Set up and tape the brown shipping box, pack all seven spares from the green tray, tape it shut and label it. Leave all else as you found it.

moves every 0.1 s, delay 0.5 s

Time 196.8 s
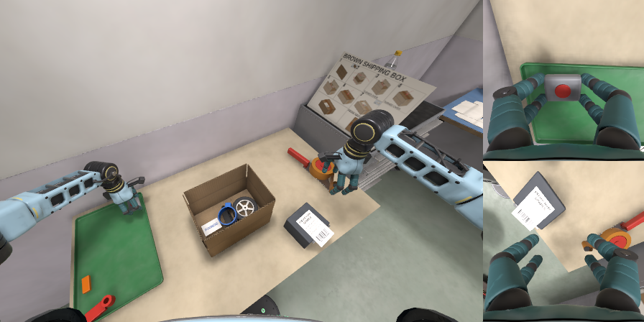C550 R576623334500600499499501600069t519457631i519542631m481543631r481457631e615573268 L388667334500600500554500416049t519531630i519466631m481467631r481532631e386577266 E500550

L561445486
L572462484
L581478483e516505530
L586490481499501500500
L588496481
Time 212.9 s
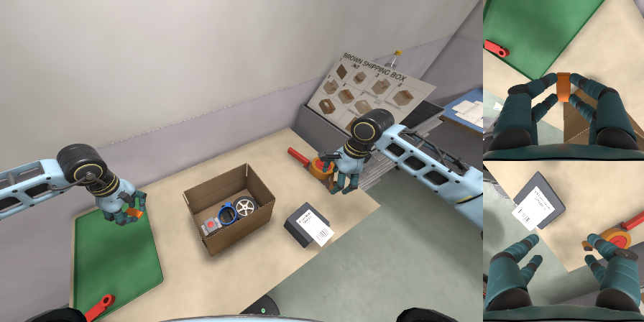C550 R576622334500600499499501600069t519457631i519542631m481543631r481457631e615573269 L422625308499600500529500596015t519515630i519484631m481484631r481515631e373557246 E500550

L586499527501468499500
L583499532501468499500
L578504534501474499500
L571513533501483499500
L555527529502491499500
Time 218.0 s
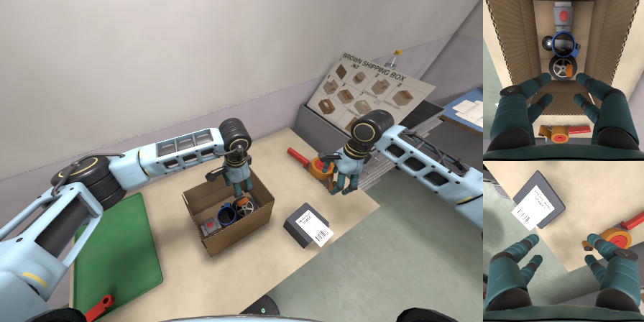C550 R575623334500600499499501600069t519457631i519542631m481543631r481457631e614573268 L492625328500600501448499585035t519525631i519475631m481475631r481525631e422575296 E500550

L411504496498495501500
L411506496499496501500
L412510490499496501500
L415515481500497501500
L417518473500497501500
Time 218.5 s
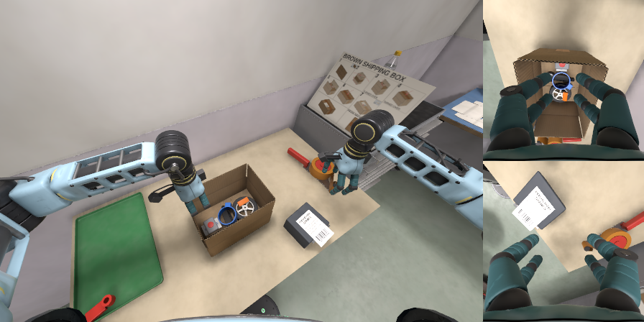C550 R576623334500600499499501600069t519457631i519542631m481543631r481457631e615573268 L461621312501600501443500582034t519525631i519475631m481475631r481525631e392572278 E500550

L419520469500497501500
L427521461500497501500e497466446
L442523448500497501500e503467449
L457525435500497501500e508466450
L469526425500497501500e512464452
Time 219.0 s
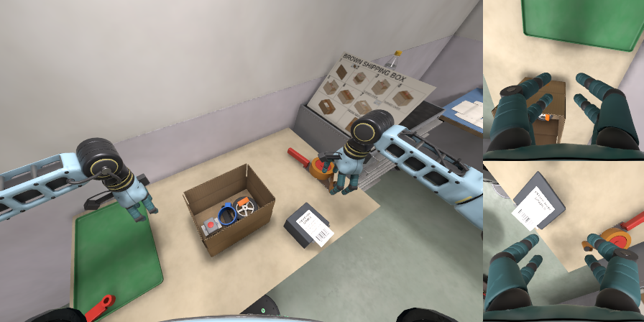C550 R576623334500600499499501600069t519457631i519542631m481543631r481457631e615573268 L424625308501600500438501578034t519525631i519475631m481475631r481525631e374560250 E500550

L476528421
L481531421500498501500
L489539426500497500500
L499551434500497500500
L505548450
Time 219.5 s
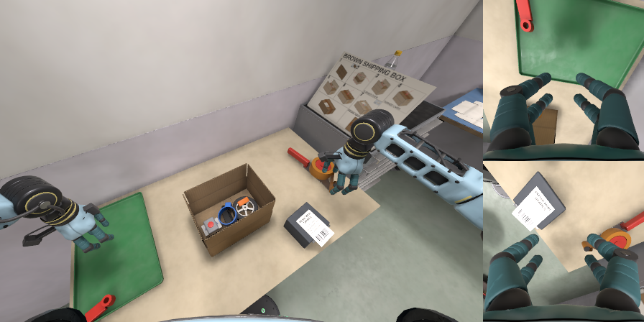C550 R576622334500600499499501600069t519457631i519542631m481543631r481457631e615573269 L395635289501600500434501575034t519525631i519475631m481475631r481525631e373544225 E500550

L506531470
hold
hold
hold
hold
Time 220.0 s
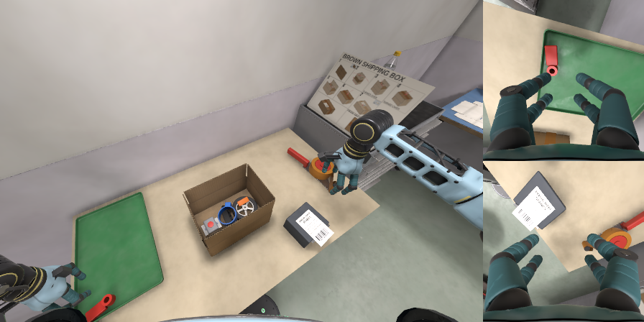C549 R576623334500600499499501600069t519457631i519542631m481543631r481457631e615573269 L387651258500600501431500573035t519525631i519475631m481475631r481525631e377534215 E500550

hold
hold
L501500500
hold
L501500500
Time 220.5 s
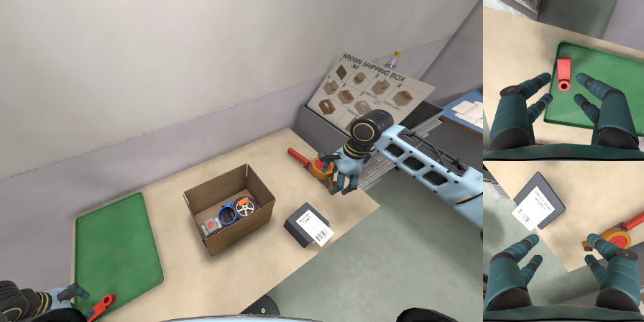C549 R576623334500600499499501600069t519457631i519542631m481543631r481457631e615573269 L389659250500600500431500572035t519525631i519474631m481475631r481525631e376537216 E500550

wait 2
L502512491493500494500t500506500i500495500m500494500r500506500e495509511
L503524484486500488500t500507500i500493500m500493500r500507500e491519522
L504531480483500484500
L503531483484500485500
L503525488489500489500
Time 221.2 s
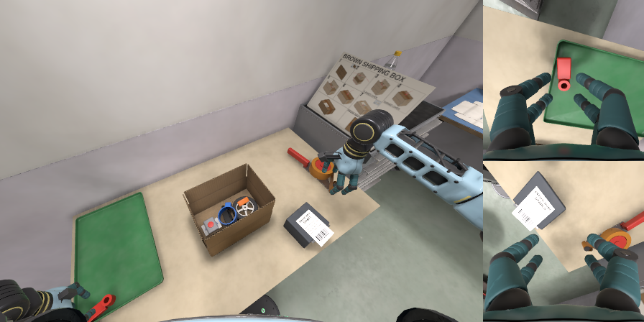C549 R576623334500600499499501600069t519457631i519542631m481543631r481457631e615573269 L389659250500600500431500572035t519525631i519474631m481475631r481525631e376537216 E500550

L502520494
L501512497
L501507499
L500506501
L498506504r500503501
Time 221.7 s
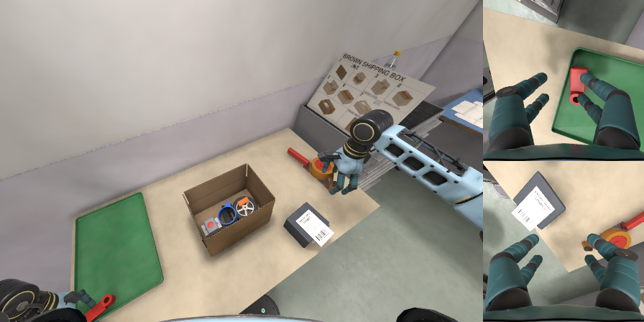C549 R576623334500600499499501600069t519457631i519542631m481543631r481457631e615573269 L390668244515597483433523571047t519532631i519468631m481468631r481531631e373545224 E500550

L496505507
L495505510t499504501r500506501
L494504512t499507502
L493504513t499508502r500510502
L492504513t500510502r500511502
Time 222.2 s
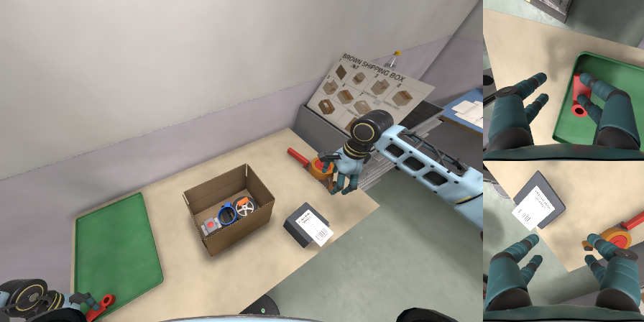C549 R576623334500600499499501600069t519457631i519542631m481543631r481457631e614573269 L390673244520596479434529569046t519530630i519468631m481468631r481530630e372549228 E500550

L492504513t500511502r500512502
L493504510t500512502r500513502
L495504507t500513502r500514502
L496500504t500513501r500514501
L497495503501500500500t500513501r500514501
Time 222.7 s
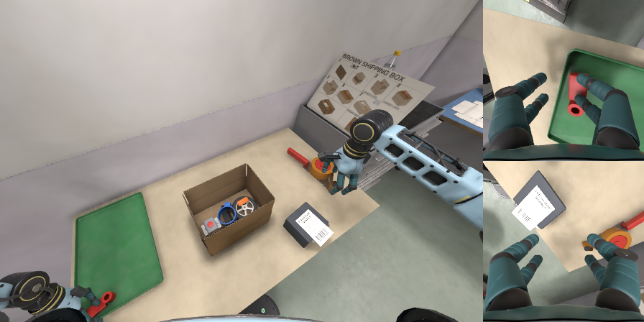C549 R576623335500600499499501600069t519457631i519542631m481543631r481457631e614573270 L388673247520596479434529569042t518526630i519468631m481468631r481526630e371551230 E500550

L496485506505500504500t501511501r500513501
L496474510510500509500t501506500r500508500
L496464514515500515500t500491498i500514497m500514497r500486498
L497462517518500516500t500475494i500532489m500532489r500463490e509469470
L499471513514500512500t500496499i500498500m500498500r500496499
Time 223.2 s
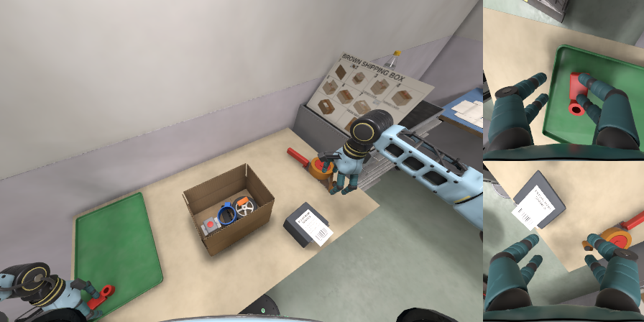C549 R575623335500600499499501600069t519457631i519542631m481543631r481457631e614573270 L386673251520596479434529569046t518531631i519468631m481468631r481530631e371551231 E500550

Lt500502501r500504501
Lt500508502r500513503
L499500501
L499500500
hold
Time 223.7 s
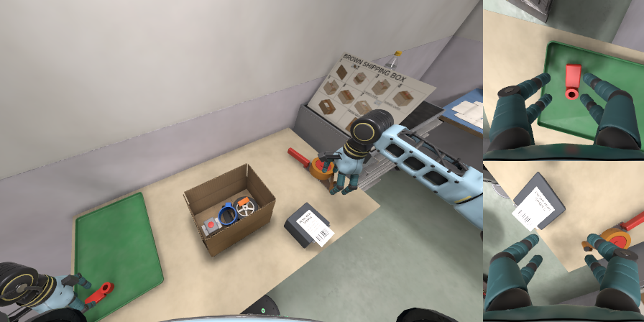C549 R576623334500600499499501600069t519457631i519542631m481543631r481457631e615573269 L384662256505600493431509572035t519531630i519479629m481480629r481529630e374541222 E500550

L500508499
L498525499
L497537500
L497539500
L499534500
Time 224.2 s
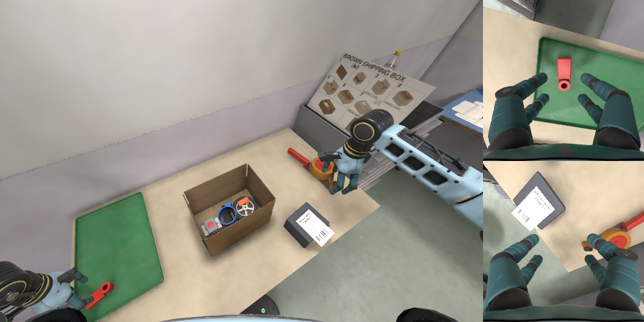C550 R576622334500600499499501600069t519457631i519542631m481543631r481457631e615573269 L384659258500600500431500572047t519532631i519469631m481469631r481532631e375539218 E500550

L500530499
L501522499
L501513498
hold
hold
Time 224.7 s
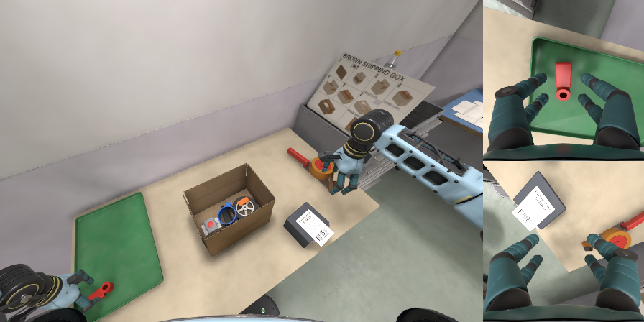C549 R576623334500600499499501600069t519457631i519542631m481543631r481457631e615573269 L383669259501600500431501572048t519532631i519468631m481468631r481532631e373546225 E500550

hold
hold
hold
hold
hold
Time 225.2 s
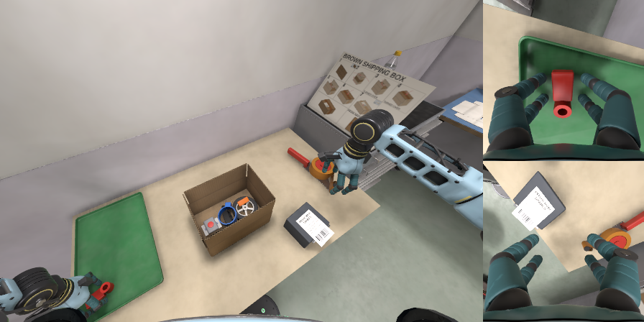C549 R576622334500600499499501600069t519457631i519542631m481543631r481457631e615573269 L383678258500600500431500572048t519532631i519468631m481468631r481532631e372552230 E500550

L501499499
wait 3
Lt500488500i500512500m500512500r500488500
hold
Lt500488500i500512500m500512500r500488500
Lt500497500i500505499m500505499r500495499
Lt500487495i500522492m500521492r500479492
Lt500476488i500537480m500537480r500464480
Lt500471484i500543472m500543473r500457473
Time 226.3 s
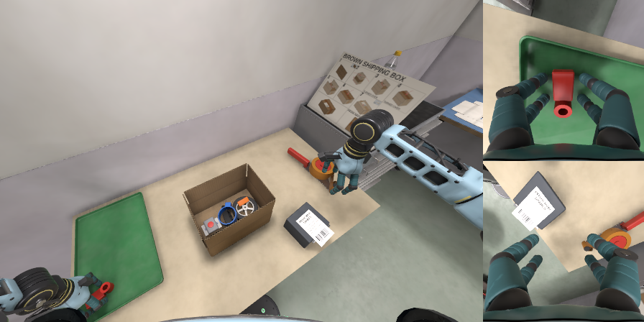C549 R576623334500600499499501600069t519457631i519542631m481543631r481457631e615573269 L383678258500600500431500572038t519527631i519473631m481473631r481527631e372552230 E500550

Lr500459474
Lt500473487
Lm500542473
L500492499
L500478499
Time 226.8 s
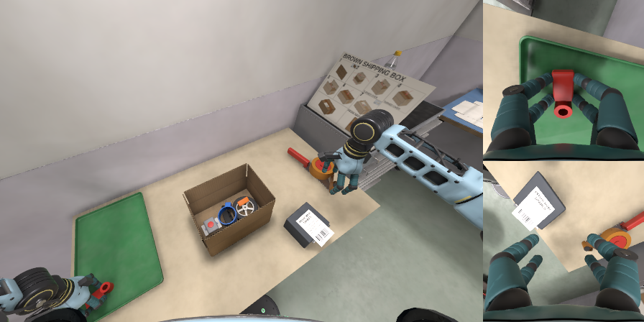C549 R576623334500600499499501600069t519457631i519542631m481543631r481457631e615573269 L383678258500600500431500572025t519520630i519479631m481479631r481520630e372552230 E500550

L499460507
L498444519
L500436534500501500500
L506436547500502500500e505484483
L516442557500503500500e501500497
L527449565500503499500
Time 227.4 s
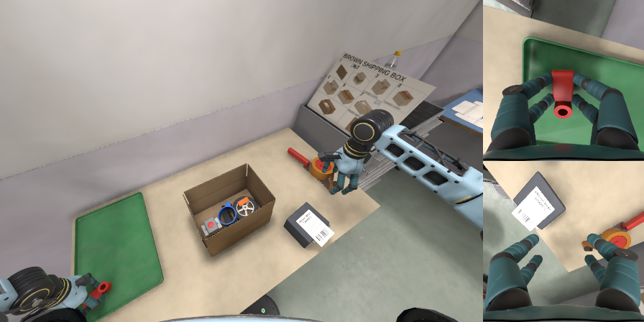C550 R576623334500600499499501600069t519457631i519542631m481543631r481457631e615573269 L383673258500600500431500572025t519520629i519479631m481479631r481520630e372550229 E500550

L537455567500503499500
L545458566500503499500
L554461558500503500500
L566464547500503500500
L576467538501503500500
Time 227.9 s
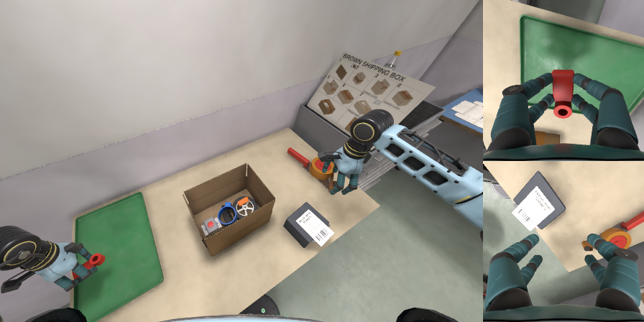C549 R576622334500600499499501600069t519457631i519542631m481543631r481457631e615573269 L385648276499600500433500574025t519520629i519479631m481479631r481520630e374541221 E500550

L581468534501503500500
L584473526501503500500e518530568
L587480516500504500500
L590488506500504499500
L591492501500504499500
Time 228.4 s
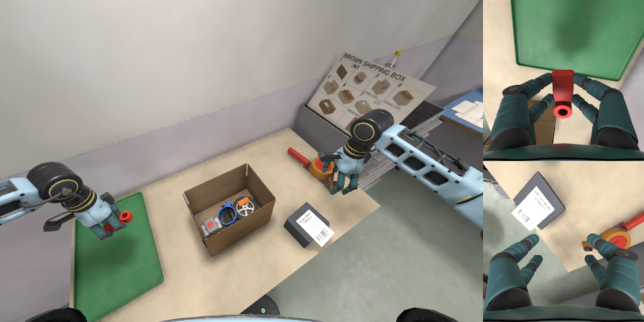C550 R576622334500600499499501600069t519457631i519542631m481543631r481457631e615573269 L407631301500600499436500577025t519520629i519479631m481479631r481520630e372551235 E500550

L591495501500505499500
L590497505501505499500
L588499514501505499500
L585499527501505499500
L578503536500504499500
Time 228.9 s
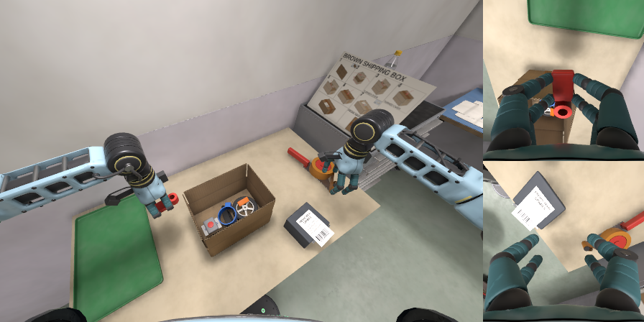C550 R576622334500600499499501600069t519457631i519542631m481543631r481457631e615573268 L443622310499600499440500580025t519520629i519479631m481479631r481520630e380564263 E500550

L571511538501503499500
L558525531501502499500
L542540521
L527553511
L517563504
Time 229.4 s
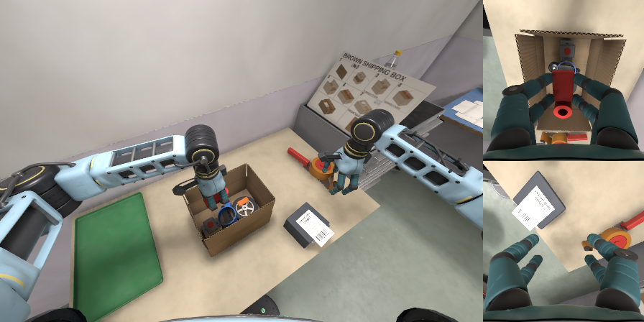C550 R576622334500600499499501600069t519457631i519542631m481543631r481457631e615573268 L481621317499600499446500584025t519520629i519479631m481479631r481520630e406573290 E500550

L511567500
L508567498
L505562498
L501554499
L498545499
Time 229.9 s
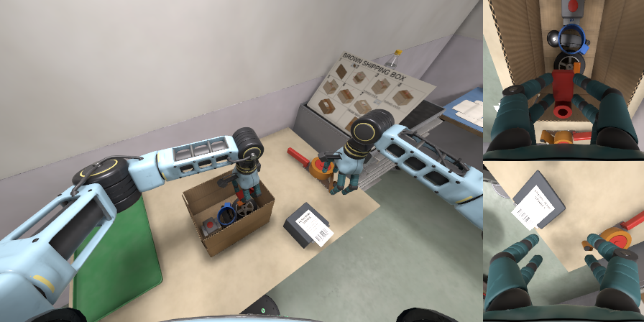C550 R575622334500600499499501600069t519457631i519542631m481543631r481457631e614573268 L502636328499600498448501585025t519520629i519479631m481479631r481520630e432577297 E500550

L497535499
L496524500t500474488i500543471m500543472r500460475
L496513500
hold
hold
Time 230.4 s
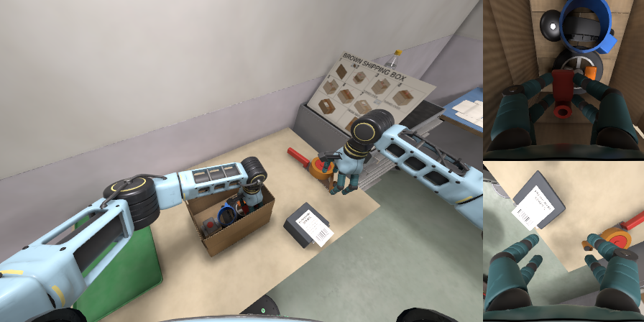C550 R575622334500600499499501600069t519457631i519542631m481543631r481457631e614573268 L506662328499600499448501585025t519520629i519479631m481479631r481520630e441587293 E500550

hold
hold
hold
hold
L498499499
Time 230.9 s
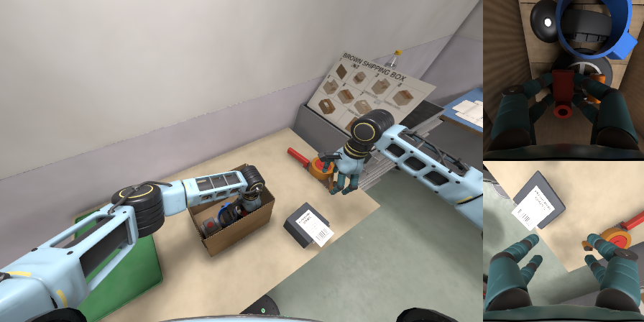C550 R575622334500600499499501600069t519457631i519542631m481543631r481457631e614573268 L506670328500600500448500585025t519520630i519479631m481479631r481520630e444590291 E500550

hold
L498499499
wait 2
Lt500486495i500525489m500524489r500477490
Lt500499500i500499500m500500501r500500499
Lt500502500i500498500m500498500r500502500
Lt500504500i500496500m500496500r500504500
Lt500507500i500494499m500493499r500507500
Lt500509501i500493500m500493500r500508501
Lt500505501i500496500m500495500r500505501
Lm500498500
L499493499
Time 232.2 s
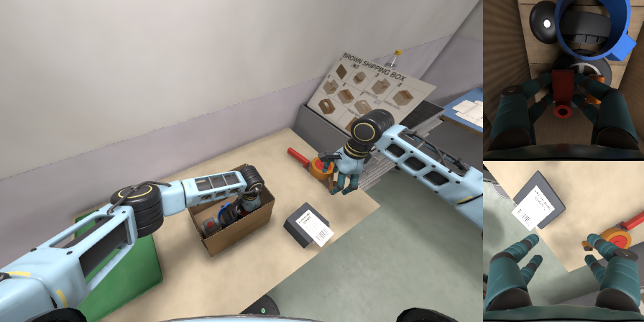C550 R575622334500600499499501600069t519457631i519542631m481543631r481457631e614573268 L505670328500600500448500585029t519521630i519476631m481477631r481522630e443590291 E500550

L499482499
L495466501
L487453505
L484441506
L486432503
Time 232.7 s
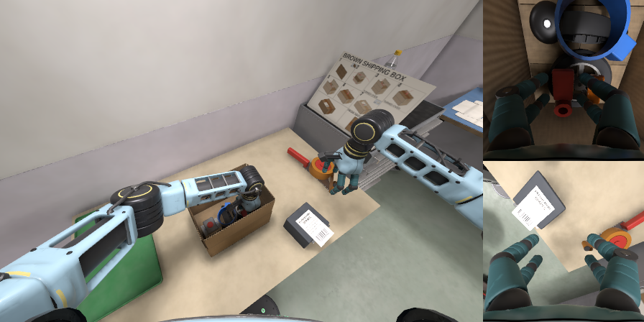C550 R575622334500600499499501600069t519457631i519542631m481543631r481457631e614573268 L505670328500600500448500585043t519530631i519470631m481470631r481530631e443590291 E500550

L491425499
L495423496
L497436495
L498460496
L498483498
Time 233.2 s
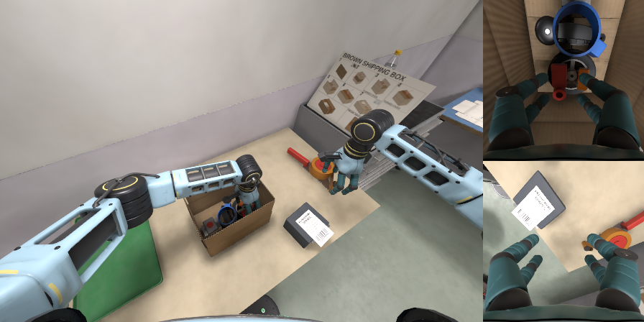C550 R575622334500600499499501600069t519457631i519542631m481543631r481457631e614573268 L503656329500600500448500585043t519530631i519470631m481470631r481530631e436585294 E500550

hold
hold
hold
R479485494500500505500t500506500i500495500m500494500r500505500 L492492498501517501500t500506500i500494500m500494500r500506500
R459471488500500510500t500512500i500489500m500488500r500511500 L484484497501533501500t500518500i500482500m500482500r500518500
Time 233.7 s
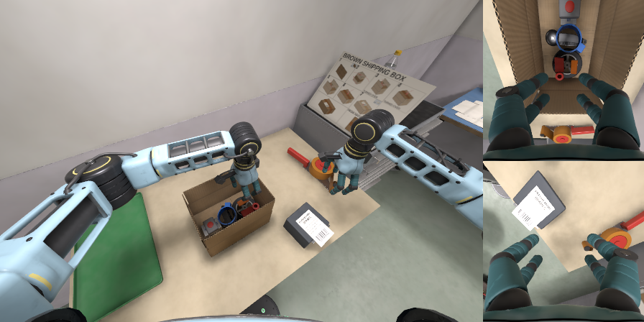C550 R576622334500600499499501600069t519457631i519542631m481543631r481457631e614573268 L501628329500600500448500585043t519530631i519470631m481470631r481530631e430575298 E500550

R444460485500500513500t500512500i500489500r500511500 L478479496501545502500t500529500i500471500m500471500r500529500
R439457484500500514500t500512500i500488500m500488500r500512500 L475478495501549502500t500527500i500470500m500470500r500531499
R438456484500500515500t500512500i500488500m500488500r500512500 L476478495501550503500t500517500i500478499m500478499r500522499
R442459484500500515500t500510500i500488500m500489500r500512500 L477478496502550503500t500510499i500488499
R460471488500500511500t500508498i500487497m500487497r500513497 L477478496501550503500
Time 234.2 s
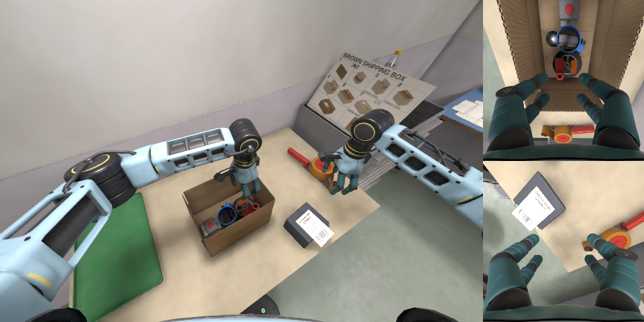C550 R574622333499600499499501600068t519458631i519542631m481542631r481458631e614573268 L500626329499600500452500588045t519530631i519470631m481469631r481530631e430574298 E500550

R479485493t500503500i500495500m500496500r500505500 L477477496501550503500
Rt500509498i500487496m500487496r500514496 L477477495501550503500
R498498498t500517494i500476490m500476490r500524490 L477478496501550503500
Rt500498501i500503501m500502501r500498501 L476478496501550503500
L476478496501550503500
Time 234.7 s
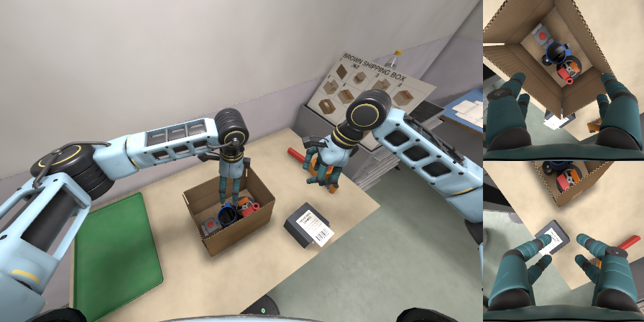C550 R550604327479598500499500600032t519477631i519525632m481525631r481475632e611574274 L491617327497600504521497598111t519563631i519436631m481435631r481565631e421567298 E500550

L476477496501550503500
Rt500496501 L478479496501547503500
L485485497501533502500
Ri500501500
hold
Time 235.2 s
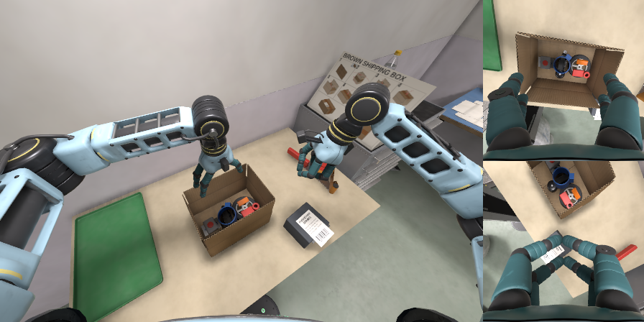C550 R544600326474597500499500600000t519491628i519505626m481507626r481493627e609574275 L481607326498600508582498557112t519566631i519434631m481434631r481566631e411561295 E500550

L499499499500501500500
hold
hold
hold
hold
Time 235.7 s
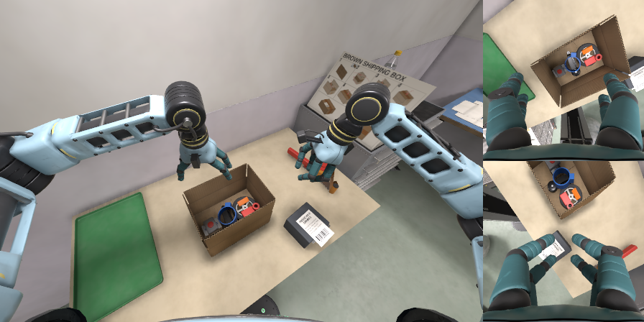C550 R544600326474597500499500600024t519480631i519520631m481519631r481481631e610574275 L473600325500599511600500502112t519566631i519434631m481434631r481566631e403557292 E500550

hold
R499499499
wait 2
R499500499 B500498503
B501492513
B502483527
L502500499 B503474542
B504467553
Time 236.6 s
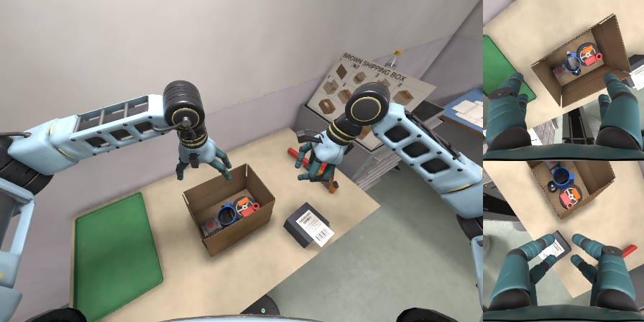C550 R544600326474597500499500600024t519480631i519520631m481519631r481481631e609574275 L473600325500599510600500501112t519566631i519434631m481434631r481566631e403557291 E500550

B505462563
B505458569
B506455573
B507455574
B506456572
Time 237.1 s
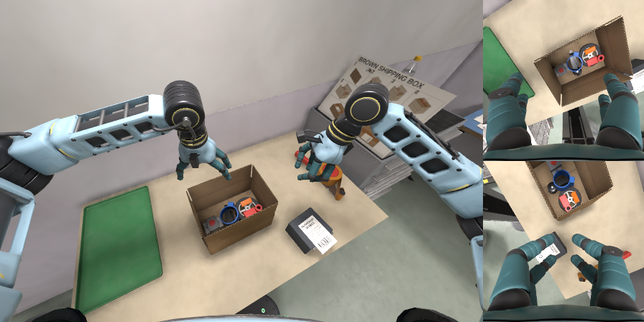C550 R544600326474597500499500600024t519480631i519520631m481519631r481481631e610574273 L473600325500599510600500501112t519566631i519434631m481434631r481566631e404557293 E500550

B505460566
B505465558
L498499498 B504471547
B502479534
B501488520
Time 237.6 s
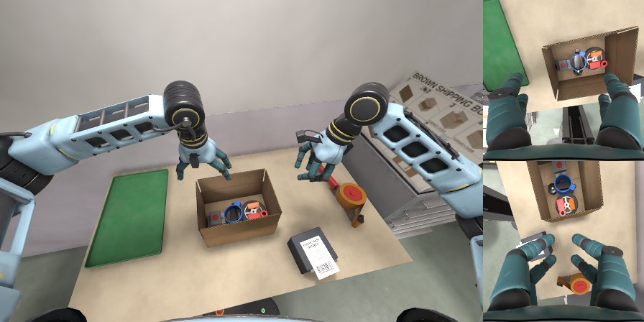C549 R544600326474597500499500600024t519480631i519520631m481519631r481481631e608574273 L473600325500599511600500501112t519566631i519434631m481434631r481566631e402557294 E500550

hold
hold
hold
hold
hold
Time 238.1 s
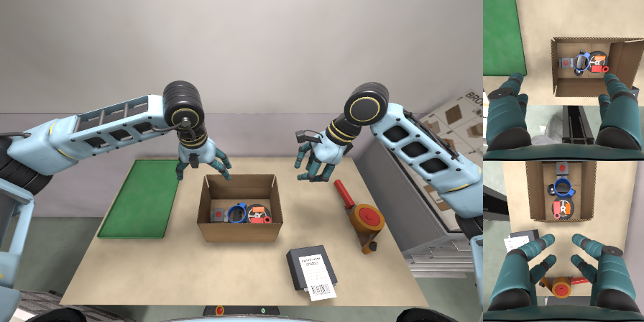C550 R544601326474596500499500600024t519480631i519520631m481519631r481481631e608574275 L473600325500599510600500501112t519566631i519434631m481434631r481566631e402557292 E500550

hold
R500503499e499504501 L500503499e501504500
R499509498e499511501 L499510499e501511500
R499518498e499519501 L499519498e500519500
R499527499e499525500 L499527499e500525500
